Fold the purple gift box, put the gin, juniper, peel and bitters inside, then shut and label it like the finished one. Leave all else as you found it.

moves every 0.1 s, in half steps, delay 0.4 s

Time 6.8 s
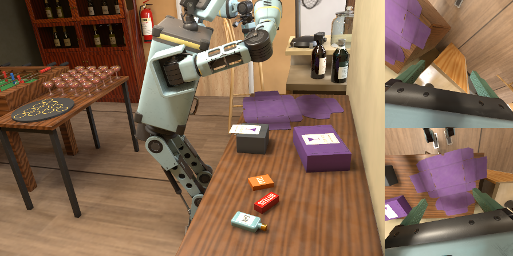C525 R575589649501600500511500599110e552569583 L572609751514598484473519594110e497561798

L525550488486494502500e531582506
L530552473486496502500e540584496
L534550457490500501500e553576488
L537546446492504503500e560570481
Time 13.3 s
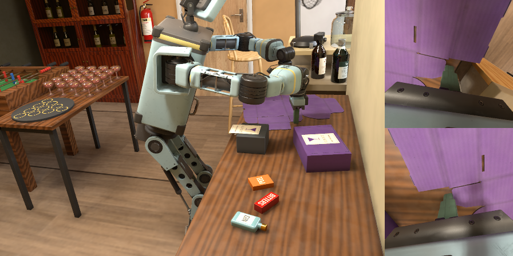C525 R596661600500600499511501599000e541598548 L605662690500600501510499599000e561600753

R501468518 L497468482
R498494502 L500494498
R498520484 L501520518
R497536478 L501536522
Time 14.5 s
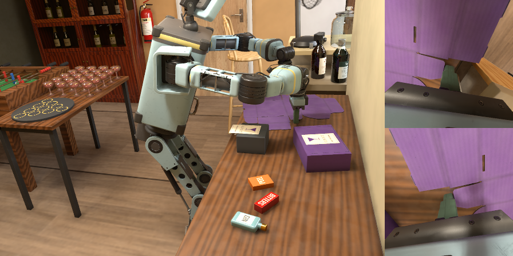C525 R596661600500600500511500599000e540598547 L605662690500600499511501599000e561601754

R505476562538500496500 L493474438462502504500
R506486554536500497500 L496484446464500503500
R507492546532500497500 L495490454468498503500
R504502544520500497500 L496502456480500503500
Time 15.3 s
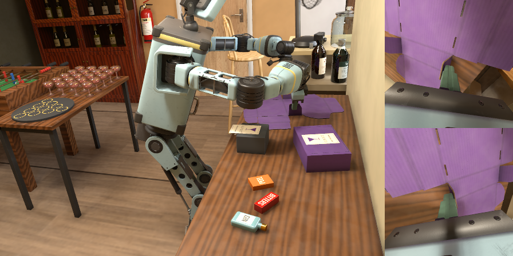C525 R598650617504591541510459591000e538602544 L603651673496591459510541591000e559605756

R501528518 L497528482
R502522512 L499522490
R499510504 L497510496
R488472486492500501500e498472488 L490474516508500499500e502474512
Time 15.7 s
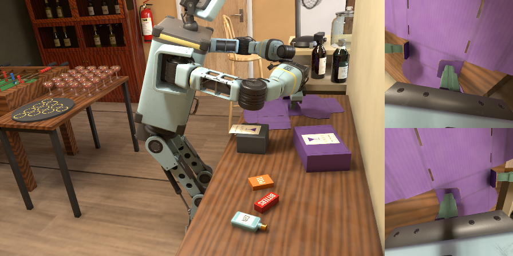C525 R599654625504591542510458590000e540604549 L603655665495591458510542590000e560607752

R473436466484500500500e494448475 L479436539516500498500e500448528
R452430450480500501500e482448460 L462432558520500497500
R433452441480500503500e471462452 L446454571520500499500
R423470441480500503500e462468447 L436470574520500499500
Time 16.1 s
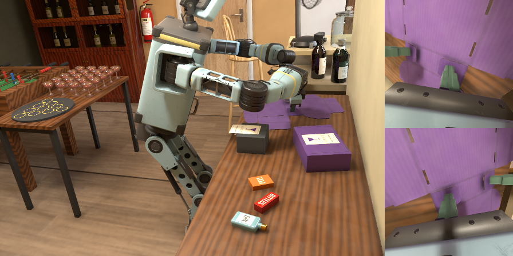C525 R599658628504591542510458590000e541607551 L602660662495591458510542590000e561609749

R415480446482500503500 L427480569518500499500
R408492455482498503500 L418494563518500499500
R403504462481498505500 L411504555520500499500
R400508468481500505500 L410510550520500499500
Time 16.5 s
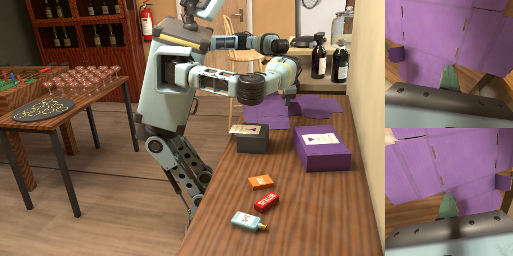C525 R587645616504596528511472595000e535595540 L593646676498596472510528595000e557598762

R403512472482500503500e472490474 L412514547520500499500
R418522476482500503500 L423524542518500499500
R437530481482500503500 L442532531516500502500e490502512
R462524489488500502500 L466524517510502501500
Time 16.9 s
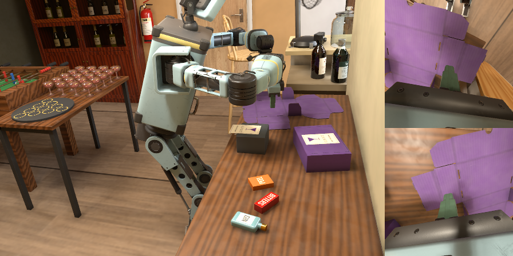C525 R567644607502599514510486598000e527593531 L575645689499599486510514598000e550595772

R483514494 L483514509506502501500
R494506499498500502500
hold
hold
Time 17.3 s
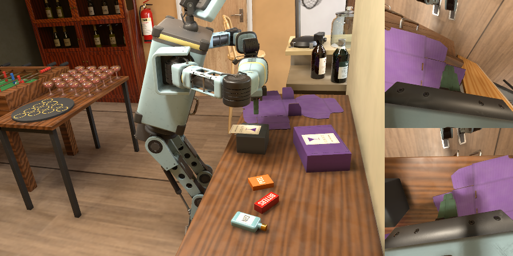C525 R550649602501600501511499599000e524592529 L560650697500600498511502599000e547596775

R500500500
R500508500 L500506500
R496540503 L498538498
R493570507 L497570494
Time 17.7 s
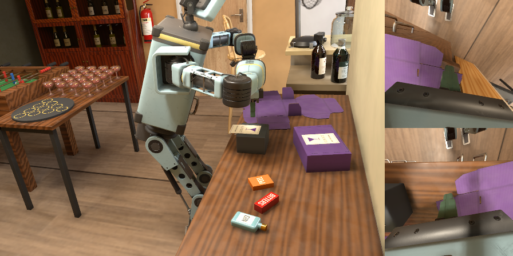C525 R549650602500600500511500599000e524593529 L559651698500600500511500599000e548596775

R496558511 L497558490
R500528514502500500500 L498526488500498498500
R502506516 L498508486
R501500518 L497502482500500500500
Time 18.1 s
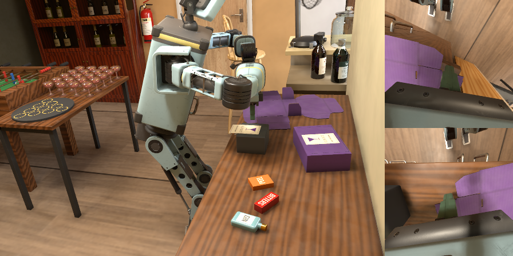C525 R549656602500600500511500599000e524595529 L558657698500600500511500599000e547598775

R502496512 L500498486
R503488508 L500490488
R501478510 L498478488
R500470512 L498470488
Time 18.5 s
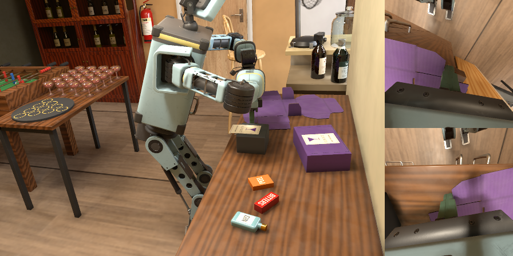C525 R548662606500600500511500599000e527600532 L558663695501600501510499599000e549602771

R500466516 L498466484
R502468516 L498468484
R500492500 L500492500
R497520480 L501522518
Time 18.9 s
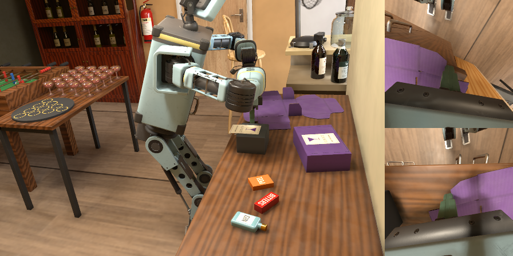C525 R549658606500600499511501599000e527598533 L558659694500600501510499599000e550601771

R497536476 L501536524e481508523
R498536484e486510490 L502536516
R500522502 L502520498
R504504516 L500504484
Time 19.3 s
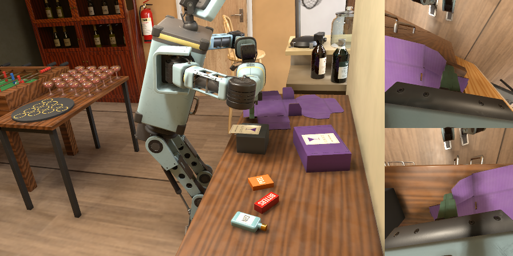C525 R549656606500600500511500599000e526597532 L558657695500600500511500599000e550600772

R503490518504500499500 L497490482494500501500
R502474514512500498500 L498474484488500500500
R501464524522500497500 L497462476478500501500
R504460538530500498500 L496460462470500502500
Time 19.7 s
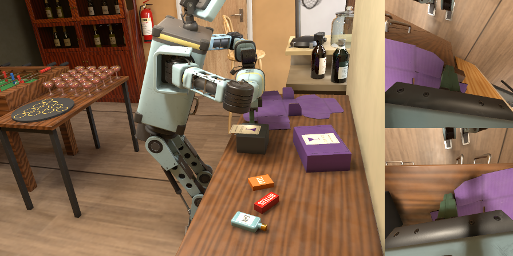C525 R548661605500600500511500599000e525599531 L558662696500600500511500599000e548601773

R504464552536500497500 L494464448464500503500
R505474560538500496500 L493474440462500504500
R506484552536500497500 L496484448464500503500
R505492546532500497500 L497492454468500503500
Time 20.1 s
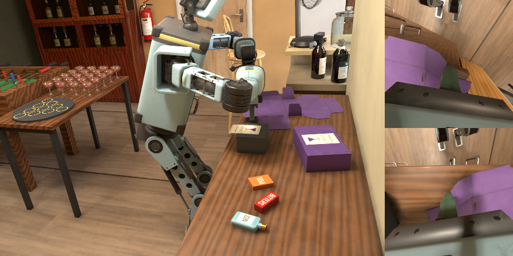C525 R549654610502599514511486598000e523597529 L558655691499599486510514598000e547600775

R502502544520500497500 L496502456480500503500
R504512544508500499500e526512523 L496510456
R506522542e533512530 L496520458
R506528538e531516530 L496528462
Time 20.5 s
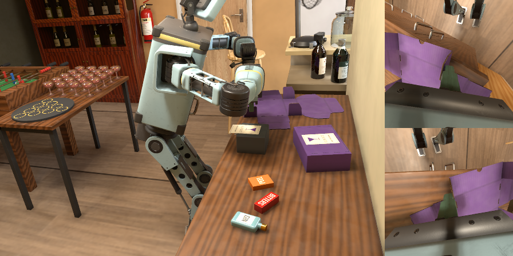C525 R550650621504592539510461591000e521601527 L556651679496592461510539591000e544603777

R502530528 L498528472
R501528518 L497526482
R499520510 L498520488e505506491
R501512504498500500500 L499512494502500500500
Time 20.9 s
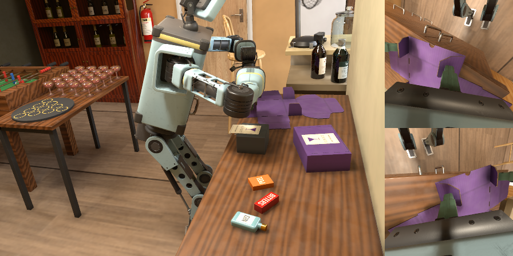C525 R551653629504591542510458590000e525603531 L556654671496591458510542590000e548606772

R504480489484500504500 L505480509515500494500
R509448476471498510500 L509448523529498488526
R510428474464496513500 L503432524534498487500
R510428474462498514500 L493434523536498487500
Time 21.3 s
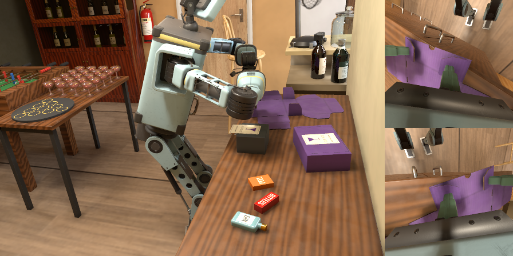C525 R552658633505591542510458590000e528607535 L555660667496591458510542590000e551609768

R512438470465498511500 L480450529536498487500
R511454466469498511500 L473468534533498489500
R508470475477498507500 L479484525521498493500
R506484485488498504500 L490492514512500496500
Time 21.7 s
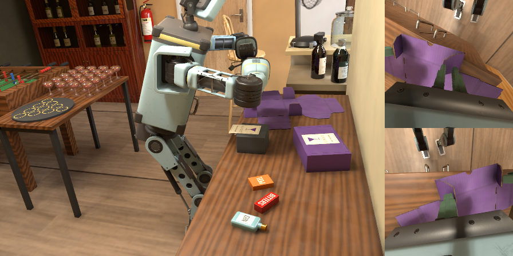C525 R553647629497598522511479597000e535598540 L556648671504597478511522597024e556602762

L495498507
R502500498498500500500 L500500500502500500500
R500500500 L500500500
hold
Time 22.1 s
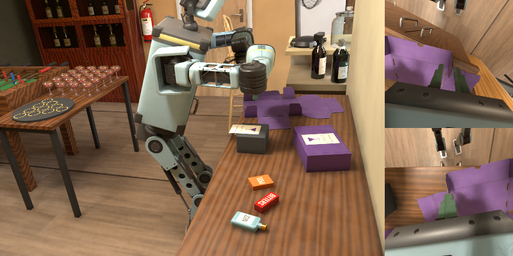C525 R555638623490599502511499599000e541588547 L552642677512599498511501599026e561592754

L502504500500500498500
L506530501499500492500e498508502
L508556501498500484500
L510566503497502480500
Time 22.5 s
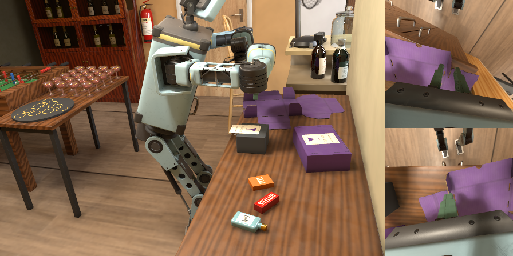C525 R555638622489599501511500599000e541588547 L551642678512599499511500599026e562592754

L510562501497502480500
L506540501
hold
hold
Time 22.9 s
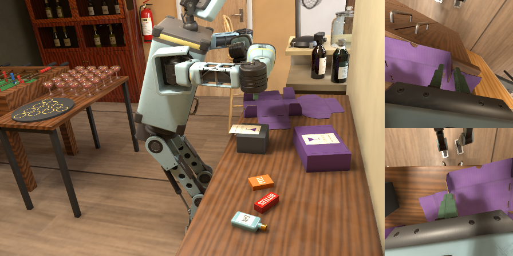C525 R555638622489599501511500599000e541588547 L553652678522597498511500599026e561597754

L500500500500500500474
L500500500
hold
hold
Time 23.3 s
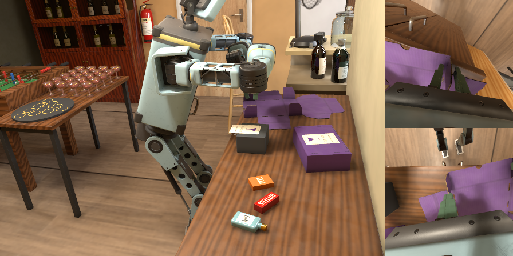C525 R555637622490599501511500599000e541588547 L554657678527596497512500599026e561600754

hold
hold
R510502501500502500500 L504494499502500514500
R518504501500504500500 L508488499502500530500
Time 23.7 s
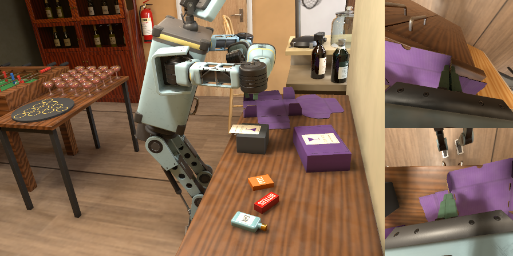C525 R555638622489599501511500599000e541588547 L554657678527596497512500599002e561600754

R514504502 L510488499504500538500
L510490499504500538500
L510490499504500538500
L510490499504500538500
L512492498506500538500
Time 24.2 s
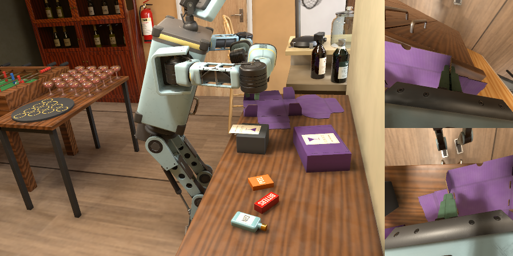C525 R558638622489599501512500599000e541588548 L555655678513599498512500599002e560599755

L512494498506500538500
L514494498504500538500e509504478
Re500492498 L514496498504500538500
L514496498506500538500
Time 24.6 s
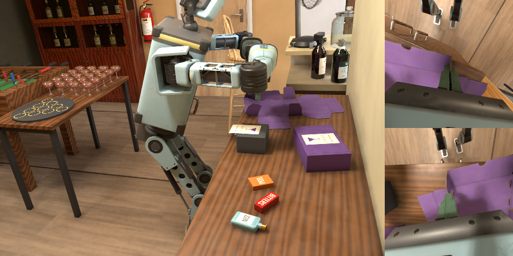C525 R558638623489599501512500599000e541588548 L557653678485599501512501599002e561599754

L514498500506502538500
L514498500504502538500
L514500498504500538500
L514502498505500536500e510500460
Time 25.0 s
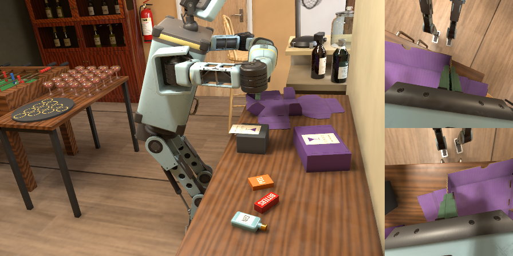C525 R558638623490599501512500599000e541587548 L560651677458591504512501599002e563601749

R500504500 L514502498505502536500e514486456
R500516500 L514502498504500538500e513492452
R500528500 L514504498503500536500e509504452
R504528499 L508504499503500520500e506504469
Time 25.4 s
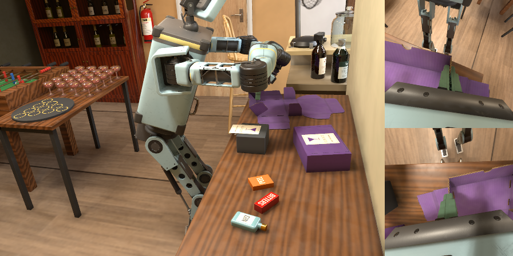C525 R558638623490599501512500599000e541587548 L563651677434575507512501599002e565603741

R508526499 L502502500501500506524
R516518498
R526514498
R532518497
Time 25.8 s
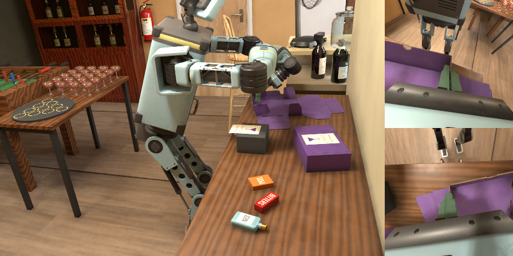C525 R558641623490599501512500599000e541589548 L566651677418557509512500599002e567602733

R530520496 L508498499499500496500
R518516497 L540478496499500480500
L575460491496500462500e510428486
L595458488495500452500e510418482
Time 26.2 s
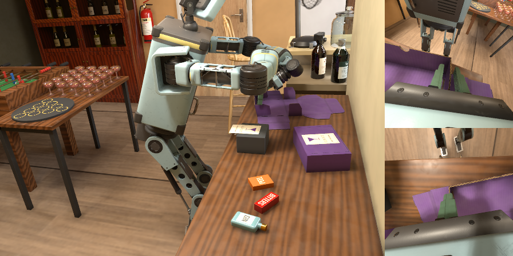C525 R561645622490599501512500599000e542591548 L566651677417554509511500599026e567603732

R504510497 L603468489495500450500e504438483
L605478489495500452500e501456480
L605484487495500452500e501464478
L601498487495500454500e501476478
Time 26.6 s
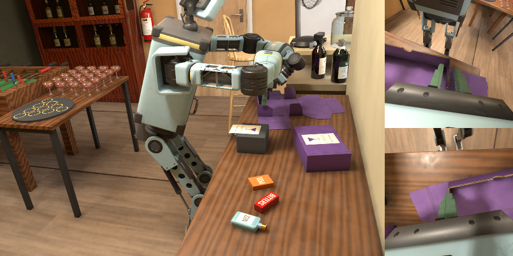C525 R565646622490599501512500599000e542592549 L574646676425566509512500599026e568595730

L591508489494500458500e500486486
L562510493496500472500
L530508496498500486500
L510504499
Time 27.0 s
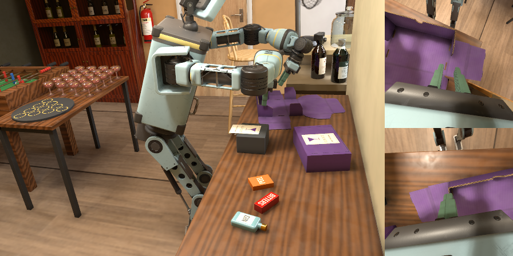C525 R565646622489599502512500599000e542591549 L599640673458591505512500599026e569583724

hold
hold
hold
hold
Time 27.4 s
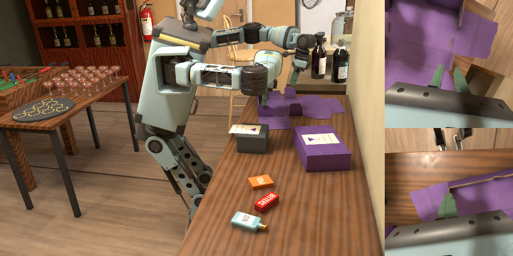C525 R565646622489599502512500599000e542592549 L610642671474597503512501599026e569583723

L502502500
hold
hold
L502502498
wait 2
L502530502501500510500
L500558502503500520500
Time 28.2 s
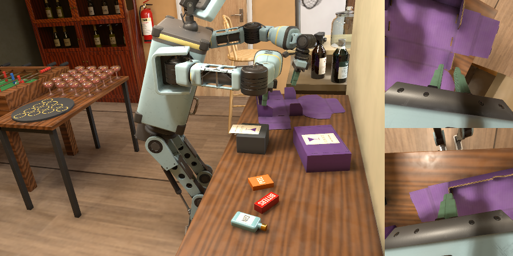C525 R565646622489599502512500599000e542591549 L610642671474597503512501599026e569583723

L500570500505500521500
L502560498505502519500
L500538498502502512500
L500514500501500504500
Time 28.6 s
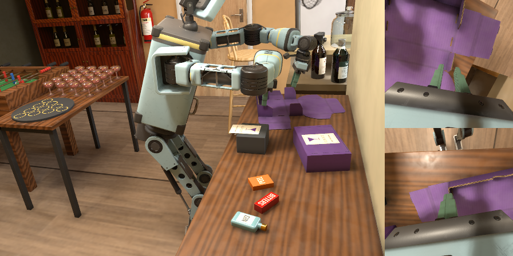C525 R565646622490599501512500599000e542591549 L610646672469595503512501599026e569585721

hold
L502502500500500500474
hold
hold
